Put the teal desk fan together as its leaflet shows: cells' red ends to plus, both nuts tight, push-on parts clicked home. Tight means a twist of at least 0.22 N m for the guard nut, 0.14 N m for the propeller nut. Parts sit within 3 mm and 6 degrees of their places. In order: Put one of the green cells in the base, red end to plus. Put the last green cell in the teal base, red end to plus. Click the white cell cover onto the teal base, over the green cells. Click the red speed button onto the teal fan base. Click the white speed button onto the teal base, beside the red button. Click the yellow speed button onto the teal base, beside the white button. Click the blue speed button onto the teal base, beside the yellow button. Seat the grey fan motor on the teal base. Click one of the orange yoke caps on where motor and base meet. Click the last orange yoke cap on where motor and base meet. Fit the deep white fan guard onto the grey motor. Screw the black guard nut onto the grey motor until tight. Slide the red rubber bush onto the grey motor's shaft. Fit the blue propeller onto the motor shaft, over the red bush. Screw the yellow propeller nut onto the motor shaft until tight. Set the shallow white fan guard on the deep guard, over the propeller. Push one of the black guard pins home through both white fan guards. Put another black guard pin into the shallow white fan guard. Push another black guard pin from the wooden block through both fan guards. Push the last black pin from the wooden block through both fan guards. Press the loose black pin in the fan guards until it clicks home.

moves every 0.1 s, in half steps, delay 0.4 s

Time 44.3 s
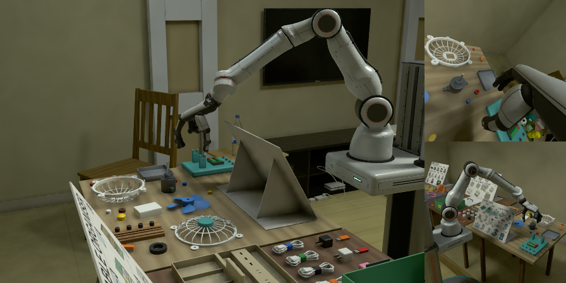C515 R480619676499600502411499545095t521509676i533626678m509625678r485557593l469556584e601502653

R443522400496456502500
R443532400496456502500
R445542404496458502500
R447550406496460502500
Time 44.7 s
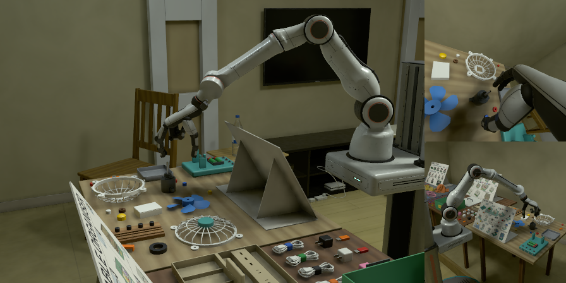C515 R467620654500600502401500511096t521508676i533626678m509625678r486557594l469555584e593507650

R448554410496460502500
R454550418496464502500
R461544431496470504500
R473530452496480504500
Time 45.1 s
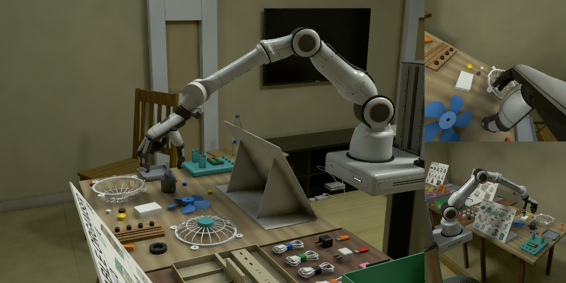C515 R453628630501600502403501475096t521508676i533626678m509625678r486557594l469555584e577523645

R484518471496488502500
R493508487496494502500
hold
hold
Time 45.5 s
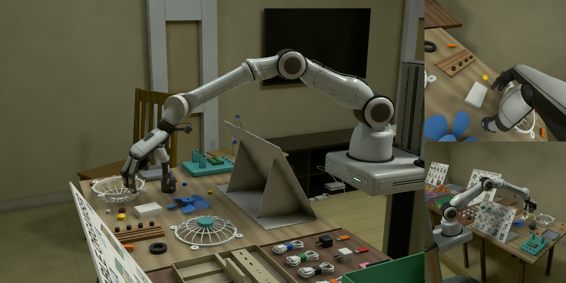C515 R443638613501600501413501451096t521508676i533626678m509625678r486557594l469555584e567540641

hold
hold
hold
hold
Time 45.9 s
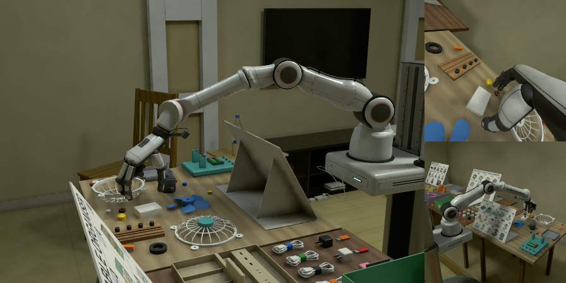C515 R442640610500600500415500447096t521508676i533626678m509625678r486557594l469555584e566543641

R502498502
hold
R502498502
hold
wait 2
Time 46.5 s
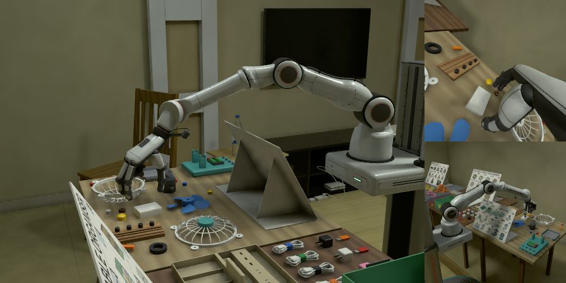C515 R442640610500600500415500448096t521508676i533626678m509625678r486557594l469555584e566543641

R505504492t500501500i500499500m500499500
R509512483
R514524469500500502500
R517532463
R514536473
R507534488
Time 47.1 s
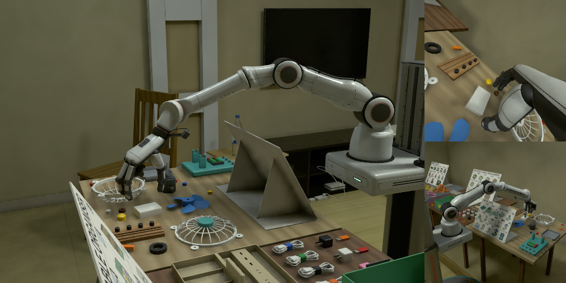C515 R442641610500600500415500448096t521508676i533626678m509625678r486557594l469555584e566543641

R504522498
R502512498
R502504500
hold
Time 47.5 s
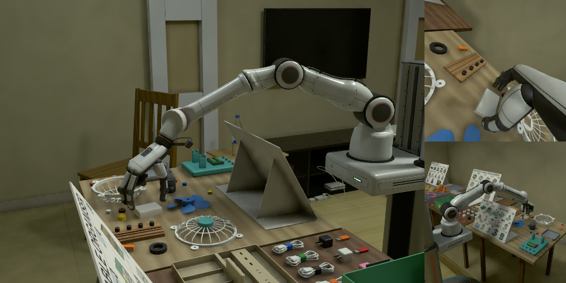C515 R445648604499600500415499448095t521508676i533625678m509624678r486557594l469555584e566543638

R502498500500502500500
R502498500t500503500i500498500m500497500
Rt500505500i500496500m500495500
Rt500505500i500496500m500495500
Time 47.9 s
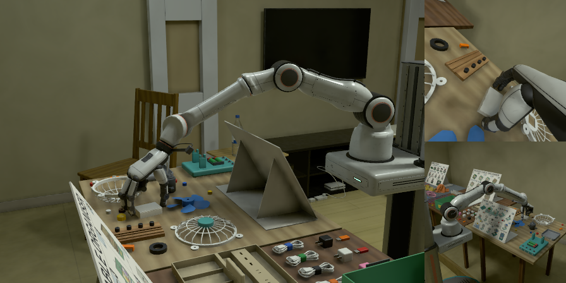C515 R445651603499600500415499448095t521508676i533625678m509624678r486557594l469555584e565545637

Rt500505500i500496500m500495500
Rt500505500i500496500m500495500
Rt500505500i500496500m500495500
Rt500504500i501496500m500495500
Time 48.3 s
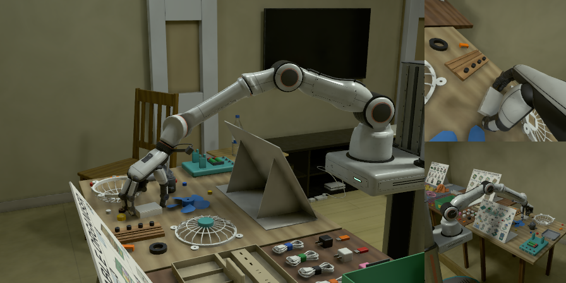C515 R445652603499600500414499448090t521511676i533623678m509622678r486557594l469555584e565545637

Rt500499500i501495500m500501500
Ri500495500m500501500
Rt500503500i500499500m500498500l501500500
Rt501512499i499497499m500494499r500501497l501500498
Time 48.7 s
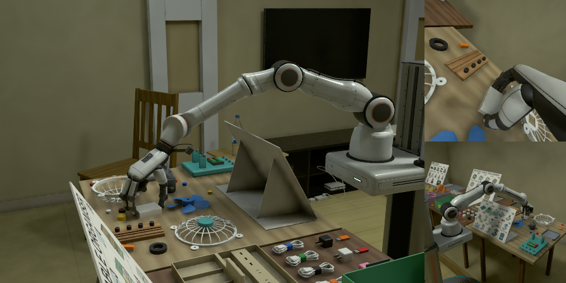C515 R445652603499600500414499448079t521516677i533617678m509616678r486557594l469555584e565545637

Rt501520498i499494499m500491498r500500496l501501496
Rt501520498i499492499m500491498r500500496
Rt501520498i499490499m500489498r500500496l501501496
Rr500500496l501501497
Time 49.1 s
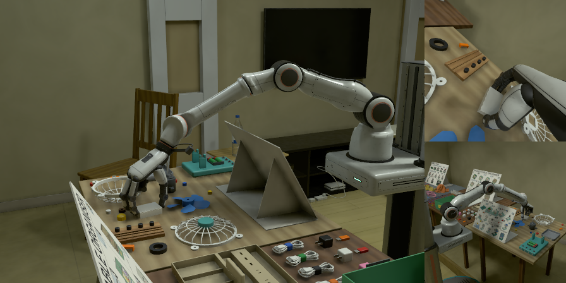C515 R445652603499600500414499448079t521515677i534615678m509615678r486557594l470556584e565545637

Rr500500496l501501497
Rr500501496l500501497
R502496502
R502488502r500501496l500501497
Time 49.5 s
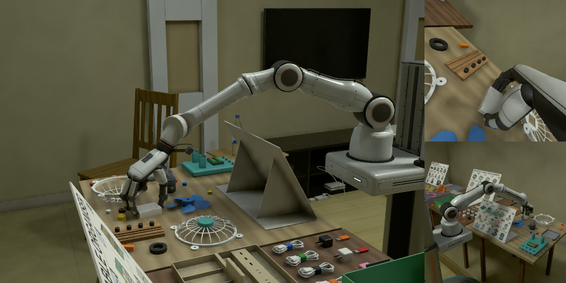C515 R445652603499600500414499448076t522518676i533615678m509615678r486557589l470557580e565545637

R504478504
R511466517500506500500t500520498r499501497l500501497
R520456533500514500500
R528442554500522500500r499502498
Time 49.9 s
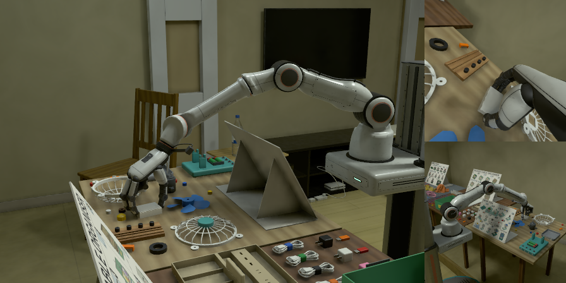C515 R445651603499600500414499448076t522517676i533615678m509614678r486558584l470558576e565545637

R535428569502528500500
R539420577502532500500
R541420577502532498500
R542422581502534496500
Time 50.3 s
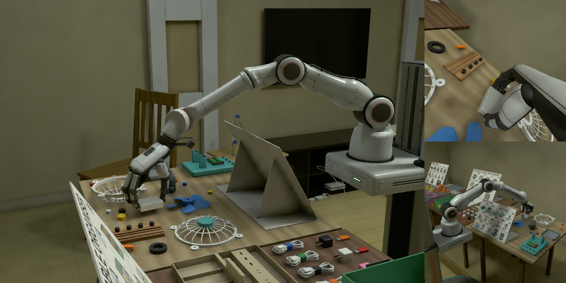C515 R446645607499600499412499453076t521517676i533614678m509614678r486559581l469559573e568538638

R544426585502534498500
R546438591502536498500
R549452598502540496500
R551466602504542496500
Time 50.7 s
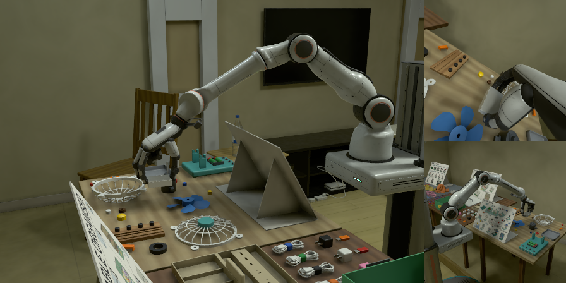C515 R454629622498600500403498474076t521517676i533614678m509614678r486560580l469559572e580520643

R553476606504544496500
R554486608504544496500
R554494608504544496500
R552498608504544498500
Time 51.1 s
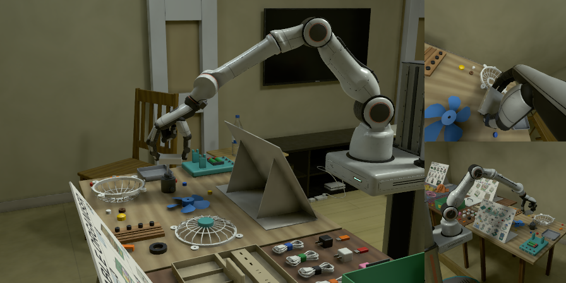C515 R465615644498600499400498506076t521517676i533614678m509614678r486560580l469559572e595506648

R552498608502544498500
R554498608502544496500
R554498608504546496500
R552498608504546498500
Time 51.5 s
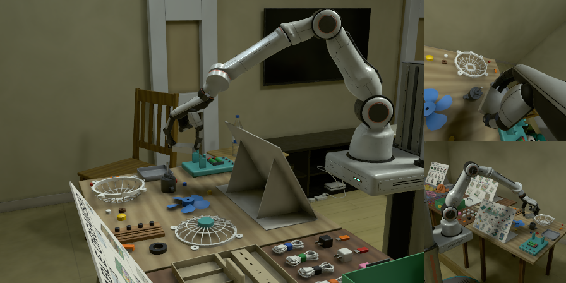C515 R476613668499600500408499538076t521517676i533614678m509614678r486560580l469559572e603501652

R552502608504544498500
R554512608502544496500
R553526602502544496500
R544552587504538498500
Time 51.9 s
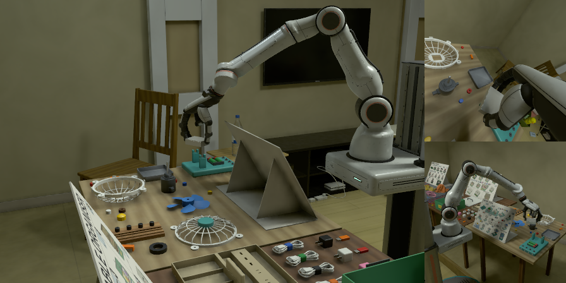C515 R486613688500600500423500563076t521517676i533614678m509614678r486560580l469559572e606499655

R535574573504530498500
R523586546502518498500
R511582521502508498500
R504562504
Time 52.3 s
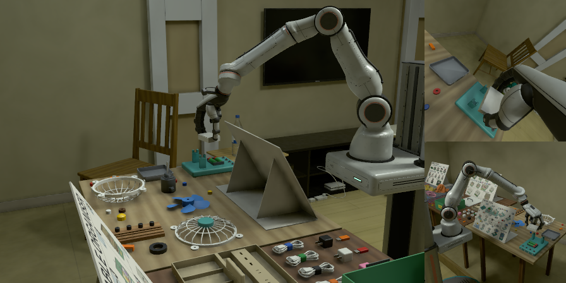C515 R497615710501600500447501585076t521517676i533614678m509614678r486560580l469559572e606500660

R502538500
R502516500
hold
hold
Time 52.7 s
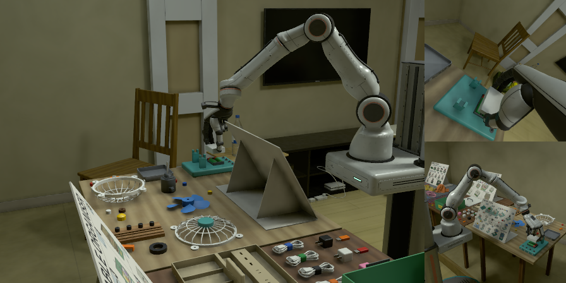C515 R502635721503600500460501592076t521517676i533614678m509614678r486560580l469559572e596507665

hold
hold
Rt502520498i500491500m499489498r500502499
hold
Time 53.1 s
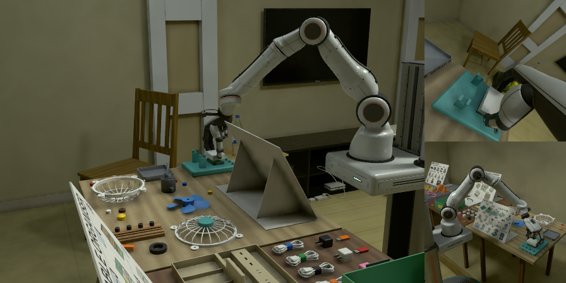C515 R502638721503600501461501592076t521517676i533614678m509614678r486560580l469559572e595508666

hold
hold
R502498498
hold
hold
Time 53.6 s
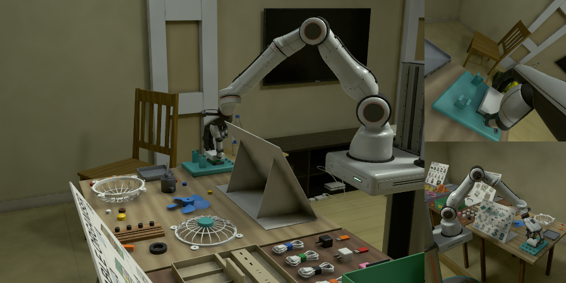C515 R502638721503600501461500592076t522517676i534614678m509614678r486561579l469559572e595508666

R502496498
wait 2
R504508500500500502500
R504520500
R504524500500500502500
R502522500
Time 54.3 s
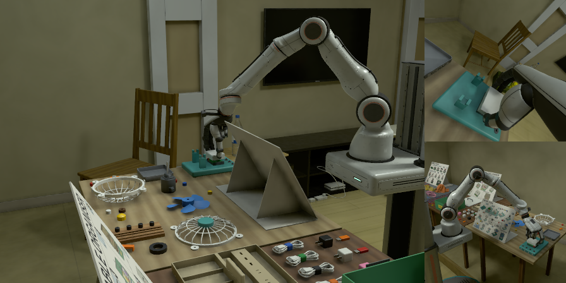C515 R502638721503600501460500592076t522517676i534614678m509614678r486561579l469559572e595508666

R504518498
R504514498
hold
hold
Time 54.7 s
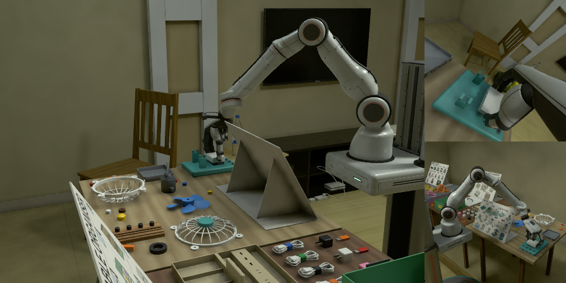C515 R502642721501600500460500592076t522517676i534614678m509614678r486561579l469559572e593509666

R502502500t500523498i499490499
R502504500t501524497i499489499m500488498
R502508498t501525497
R502512498
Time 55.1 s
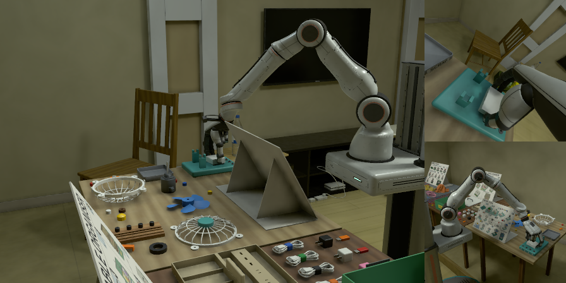C515 R503644721502600501460500592076t522517676i534614678m509614678r486561579l469559572e593510667

R502512500
R502514500
hold
hold
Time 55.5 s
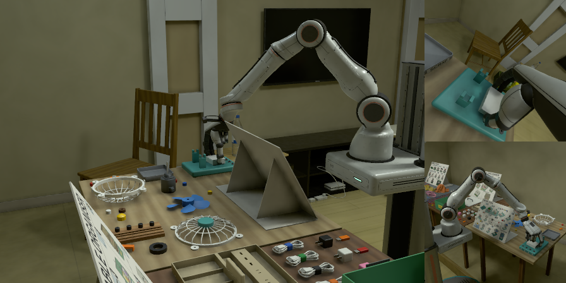C515 R503644721501600501460499592075t522517676i534614678m509614677r486561579l469559572e592510667

hold
R504506500
R504500500
R502496500
R502492500
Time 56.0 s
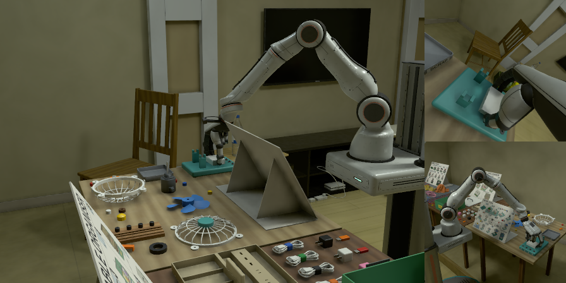C515 R502645721501600501460499592075t521517676i534613678m509613677r486561579l469559572e592511667

R502492500
hold
hold
hold
R502494500t501524497i499490499m500489498
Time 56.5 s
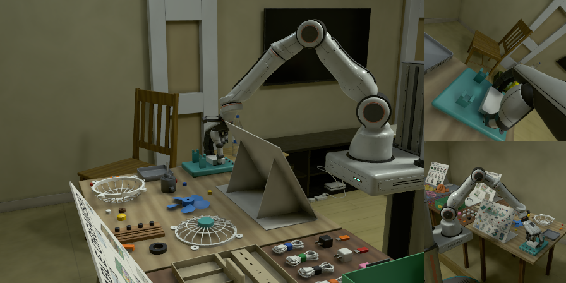C515 R503644721502600501460500592075t521517676i534614678m509614678r486561579l469559572e592510667

R502488500t501523497i499491499m500490498
R502484500
R502484498t501522498
R502484498
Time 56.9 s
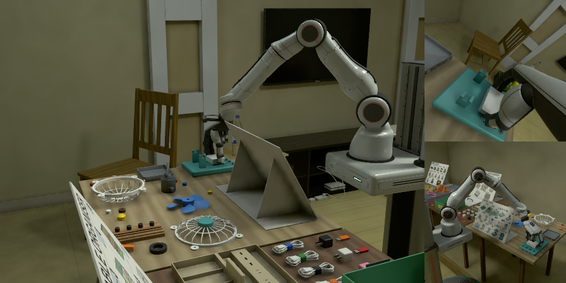C515 R503644721502600501460500592075t521517676i534614678m509614678r486561579l469559572e593510667

R504484498
R504486500
R502488500
hold
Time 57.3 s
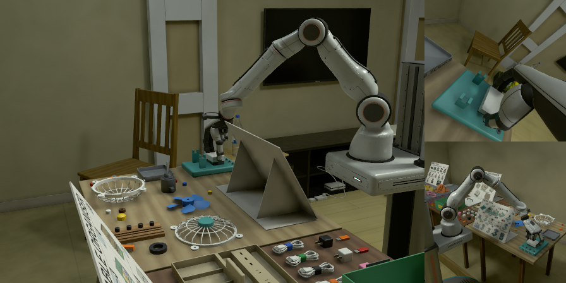C515 R502641721501600501461500592076t521517676i534614678m509614678r486561579l469559572e594509666

R502494498
hold
hold
hold
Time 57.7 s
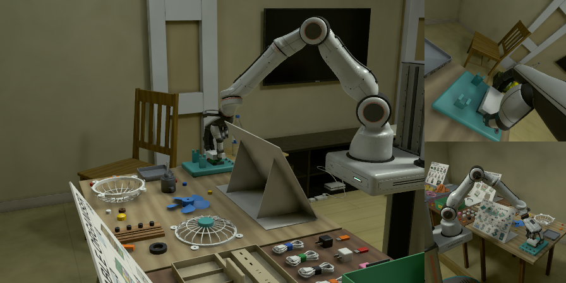C515 R503638721501600501460500592076t521517677i534614678m509614678r486561579l469559572e595508666

R500508498500502500500t501521498
R500518496500502498500
R500522496500502498500
R502520498
R502516498
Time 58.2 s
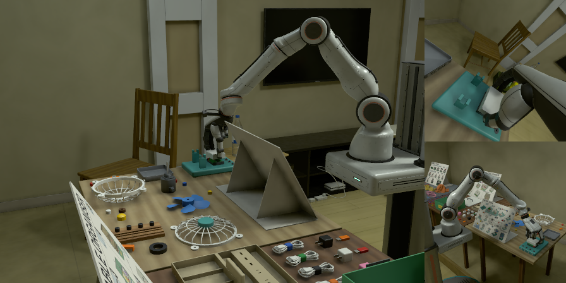C515 R503638721502600501460500592076t521517677i534614678m509614678r486561579l469559572e595508666

R502516498i500493500m500492499
hold
hold
R502516498t501525497i499491499m500490499
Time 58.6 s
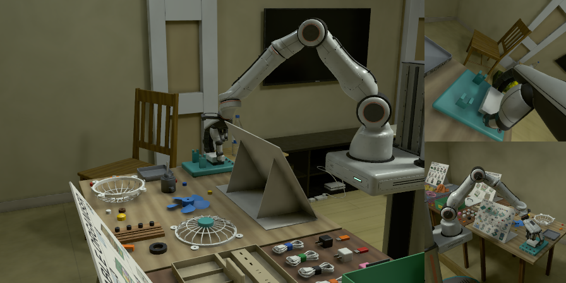C515 R502642721502600501462500592075t521516677i533613678m509613677r486561579l469559572e593509666

R504518500i499490499
R504518500
R504522500t502525497i499490499m500489498
R504524500
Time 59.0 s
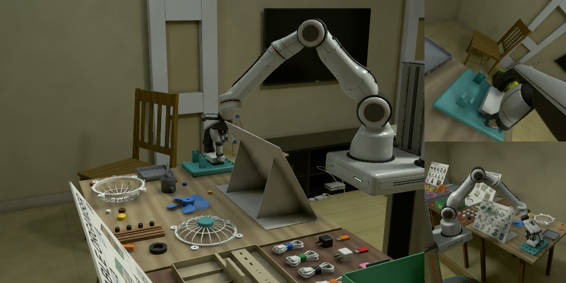C515 R502642721502600501462500592076t521517677i534614678m509613677r486561579l469559572e593510666

R504526500
R506526500
R506526500
hold
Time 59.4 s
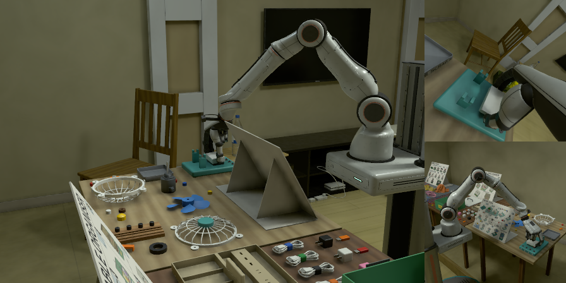C515 R502643720502600501462500592075t521516676i533613678m509613677r486561579l469559572e592510666

hold
hold
R506514500
R506506500
R506498500
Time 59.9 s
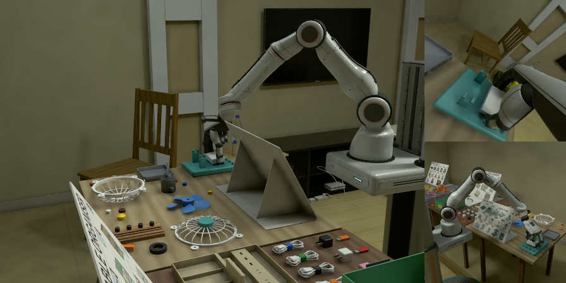C515 R502644721502600501462500592075t521516676i533613678m509612676r486561579l469559572e592511666

R506494500
R504492500
hold
hold
hold
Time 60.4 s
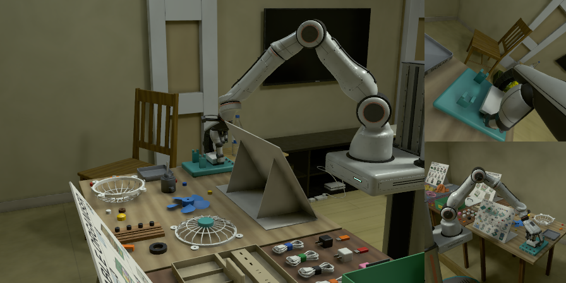C515 R502644721503600501462500592076t521517676i533613678m510613677r486561579l469559572e592510666

R502492500
R502486498t501523497
R502484498
R502484498t501522498m499490498
R502484500
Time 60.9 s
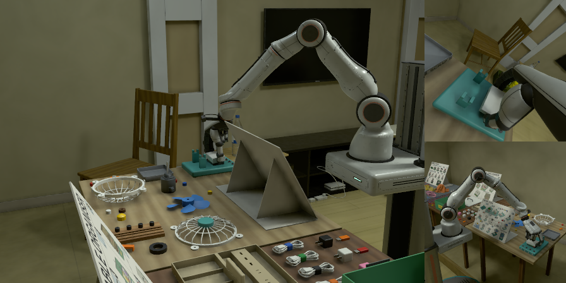C515 R503643721503600501462500592076t521517676i533614678m509613677r486561579l469559572e593510666

R502486500
R502490500
Rt501521498i500491499
hold
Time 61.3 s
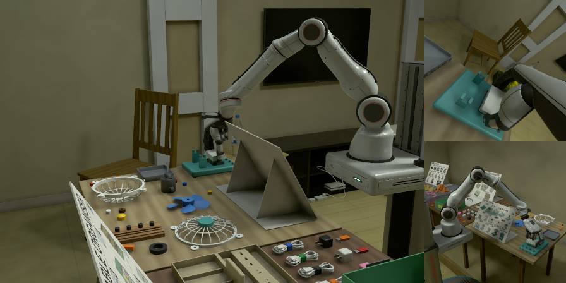C515 R503640721503600501462500592076t521517676i533614678m509613677r486561579l469559572e594509666

hold
hold
R502500498500498502500
R500500498498496504500
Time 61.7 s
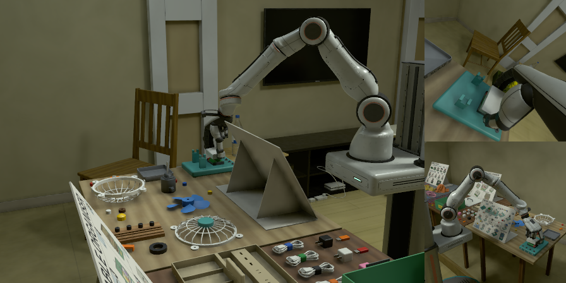C515 R503638721503600501462500592076t521516676i533614678m509613677r486561579l469559572e595508665

R500500500
R500500500498498502500
hold
hold
hold
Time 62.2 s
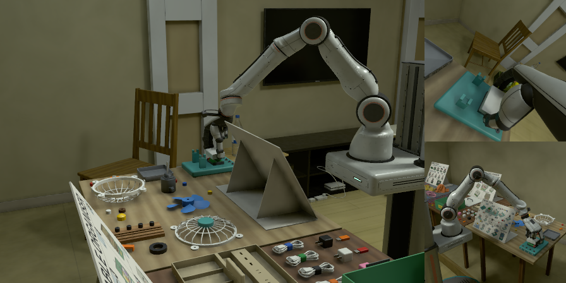C515 R502639721501600500460501592076t521516676i533614678m509613677r486561579l469559572e595508666

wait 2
R502508500
R504518500502498502500
R504522500
R502518498
R500512498
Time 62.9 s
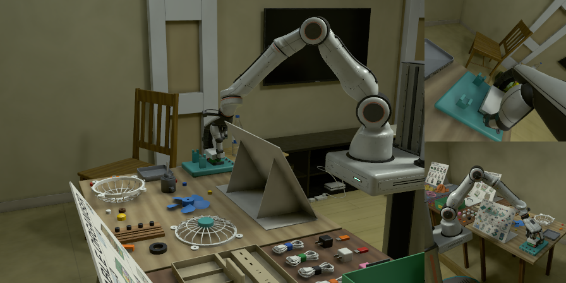C515 R502639721500600499460501591076t521516676i533614678m509613677r486561579l469559572e595508666

R502508498
hold
hold
hold
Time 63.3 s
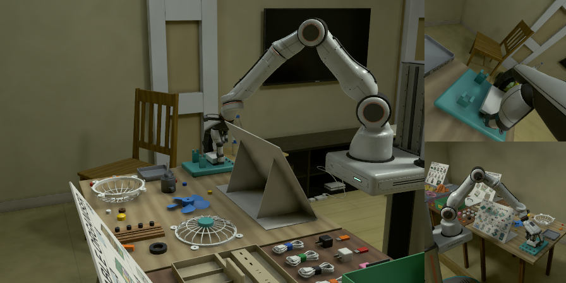C515 R502644721500600500459500591076t521516676i533614678m509613677r486561579l469559572e593510667

R502504500t500524497i499489499m500489498
R502506500m500488498
R502508498
R504510498
R504512498
